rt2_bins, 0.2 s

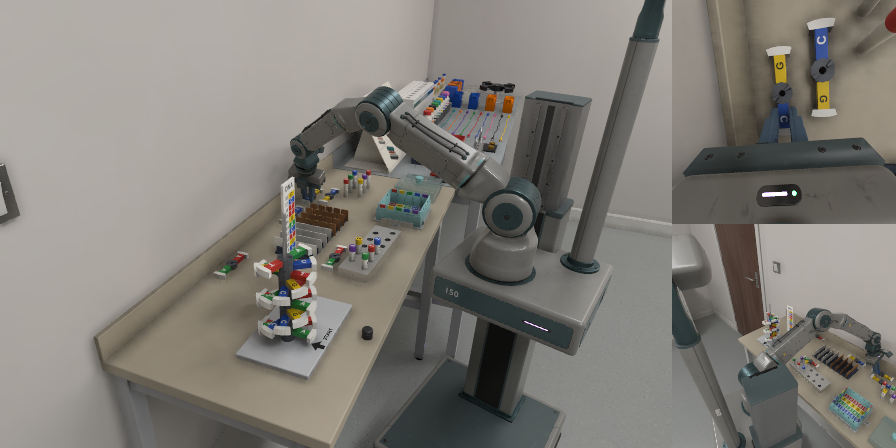R -29 -687 818, -30 -20 -93, -27 95 -12, 14. Base. Camera 1112 292 1491, -71 -54 -46, -61 79 2

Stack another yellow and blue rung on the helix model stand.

0 128 129 138 128 128 128 255 128 128 128
